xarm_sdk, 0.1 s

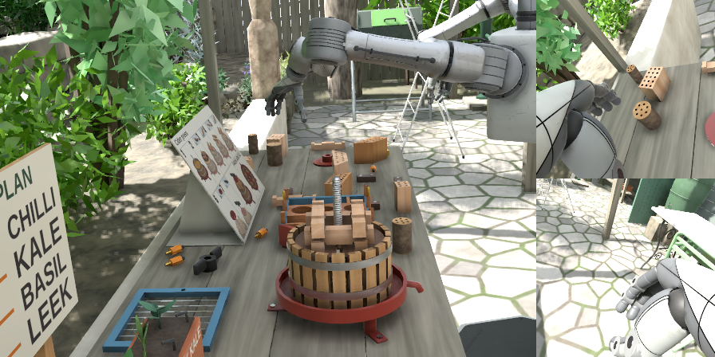R 536 -537 116, 26 -8 -96, -26 -97 0, 30, tips 15 28 134, 26 74 135, 7 74 135, -11 43 71. L 712 174 183, -1 0 -100, -95 30 1, 104, tips 7 26 126, 25 -128 124, 7 -129 125, -11 -129 121. Base. Camera -444 1819 602, 58 -76 -29, -80 -59 -7
right.set_servo_cartesian([536.3, -536.6, 116.0, 179.7, -16.0, -15.0])
right.set_gripper_position(242)
right.move_thumb(14.8, 28.0, 134.4)
right.move_index(25.8, 73.9, 135.1)
right.move_middle(6.9, 73.7, 135.2)
right.move_ring(-10.7, 43.1, 71.5)
left.set_servo_cartesian([712.3, 174.4, 182.6, 179.4, -0.1, -107.5])
left.set_gripper_position(850)
left.move_thumb(6.9, 25.7, 125.6)
left.move_index(25.2, -128.2, 124.2)
left.move_middle(6.7, -129.1, 125.1)
left.move_ring(-11.5, -128.9, 120.6)
base.move(0.0, 0.0, 0.0)

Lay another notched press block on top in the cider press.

right.set_servo_cartesian([536.3, -537.0, 115.8, 179.8, -15.9, -15.0])
right.move_thumb(15.3, 28.1, 134.0)
right.move_index(25.8, 73.2, 135.1)
left.set_servo_cartesian([724.8, 107.9, 167.7, 179.9, 0.4, -97.0])
left.move_thumb(6.6, 27.6, 124.9)
left.move_index(25.2, -128.8, 124.5)
base.move(-0.1, 0.0, 0.0)
